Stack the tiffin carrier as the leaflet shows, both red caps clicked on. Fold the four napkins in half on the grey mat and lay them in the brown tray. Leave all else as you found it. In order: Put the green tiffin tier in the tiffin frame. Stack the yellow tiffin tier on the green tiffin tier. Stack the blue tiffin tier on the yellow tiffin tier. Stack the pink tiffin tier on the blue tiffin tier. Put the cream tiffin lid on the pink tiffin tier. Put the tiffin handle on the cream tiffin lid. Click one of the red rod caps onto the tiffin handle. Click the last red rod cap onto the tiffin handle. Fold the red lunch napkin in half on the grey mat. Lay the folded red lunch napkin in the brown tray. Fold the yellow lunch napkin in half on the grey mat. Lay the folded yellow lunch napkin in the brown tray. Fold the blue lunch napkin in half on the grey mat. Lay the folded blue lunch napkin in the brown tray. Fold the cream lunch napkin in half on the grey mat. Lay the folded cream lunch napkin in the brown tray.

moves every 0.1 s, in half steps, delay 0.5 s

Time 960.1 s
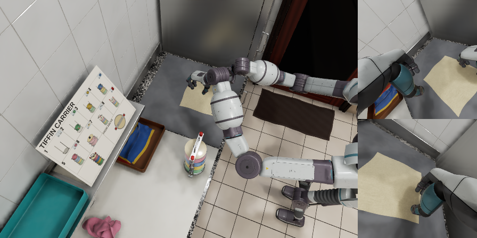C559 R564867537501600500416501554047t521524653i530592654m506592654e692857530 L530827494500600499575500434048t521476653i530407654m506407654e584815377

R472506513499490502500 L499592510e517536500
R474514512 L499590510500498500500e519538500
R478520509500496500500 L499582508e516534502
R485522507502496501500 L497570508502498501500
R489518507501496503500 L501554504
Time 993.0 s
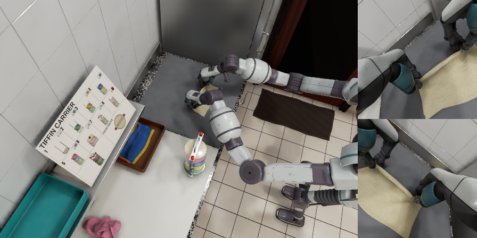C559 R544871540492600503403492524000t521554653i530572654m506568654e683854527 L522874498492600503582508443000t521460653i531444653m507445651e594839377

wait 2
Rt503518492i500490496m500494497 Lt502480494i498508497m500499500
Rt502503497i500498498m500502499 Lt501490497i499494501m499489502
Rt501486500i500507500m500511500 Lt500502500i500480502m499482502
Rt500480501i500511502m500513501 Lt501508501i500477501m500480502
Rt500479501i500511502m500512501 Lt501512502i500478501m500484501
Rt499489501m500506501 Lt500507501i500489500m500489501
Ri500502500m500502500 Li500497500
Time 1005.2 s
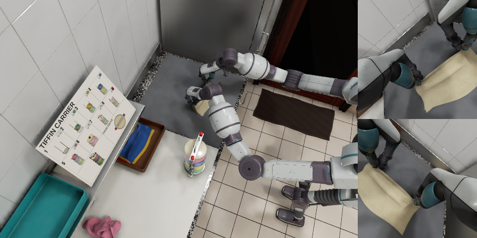C559 R546863540501600500403501522000t518548654i526562654m506563654e678848529 L525866499500600500582500442000t520451654i533438655m506435655e593835381

R506442489501496503500 L515446493501504503500
R504444489 L512446490
R502446488499498502500 L508446488499502502500
R497446484501498503500 L504446484499502502500
R495448479501496503500 L500448481499502502500
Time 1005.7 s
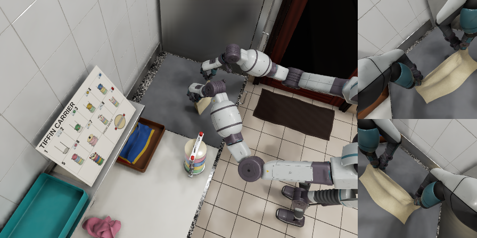C559 R547852539498600501402498520000t518548654i526562654m506563654e678846530 L528855498497600501581503441000t519451654i533438655m506435655e591832379

R490448475501494503500 L493448478501504503500
R487452472499492502500 L488450474499506502500
R485452471500492500500 L485452471500508500500
R483456471500494500500 L483454471500506500500e485474478
R482454472502496501500 L481456470500506500500e485474476
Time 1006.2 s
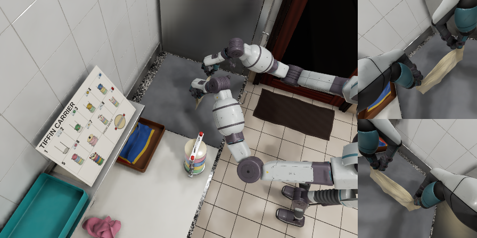C559 R548838536496600502402495517000t518548654i526561654m506563654e675842532 L530841495495600502579505439000t519451654i533438655m506435655e589828376

R481456470502496501500 L481454470500506500500
R481452470502494501500 L484454469500506500500
R483454471500494500500 L484454469
R483454471499494502500 L481454470499504502500
R481456470 L481454470499504502500
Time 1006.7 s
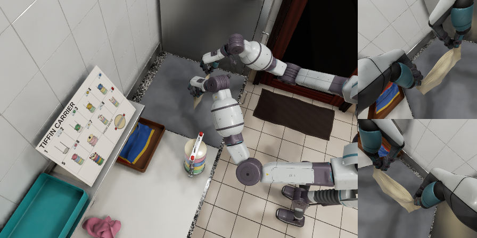C559 R544826529494600502401494512000t517548654i526561654m506563654e669836531 L527829488494600502576506436000t519451654i533438655m506435655e586823372

R481456470502496501500 L483456471500506500500
R483454471502494501500 L483454471500506500500
R484452469 L482454468499506502500
R483456471500494500500 L482456468499504502500
R481454470 L481454470500504500500
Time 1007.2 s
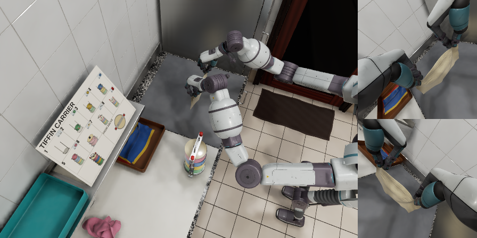C559 R540814521493600503400493507000t517548654i526561654m506563654e661829528 L522817480493600502573507432000t519451654i533438655m506435655e583817367

R483456471502494501500 L483454471500506500500
R483458475501496503500 L484458473
R487466478501496503500 L485466476499504502500
R490472481 L490472481
R494482487500498500500 L492482487500502500500
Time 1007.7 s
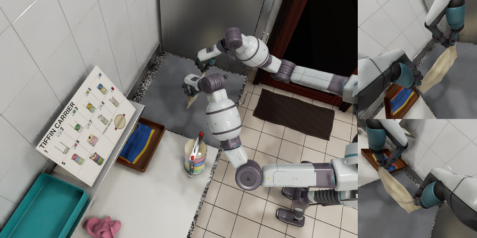C559 R535803513493600503400493503000t517548654i526561654m506563654e654822525 L518806473493600503570507429000t519451654i533438655m506435655e581811363

R496490494500498500500 L496490494
hold
hold
hold
hold
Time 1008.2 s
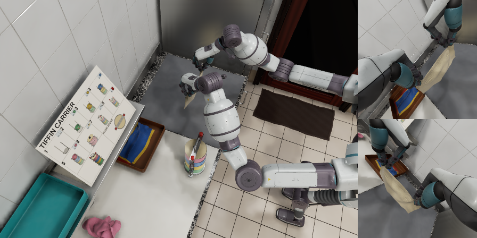C559 R532794507492600504400492500000t517548654i526561654m506563654e648815521 L514796467492600503568507427000t519451654i533438655m506435655e579806361

L501500498
hold
hold
hold
hold
